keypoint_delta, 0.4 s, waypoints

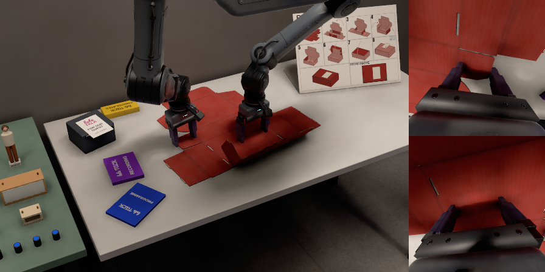R 153 1031 1433, 0 100 0, -82 0 -57, 94. L -78 1027 1404, 7 100 5, -81 9 -57, 61. Base. Camera 1045, -1 59 81, 100 1 0

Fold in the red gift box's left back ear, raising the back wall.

R503511497503500501495500496 L497466497532504522522484514 B500500500
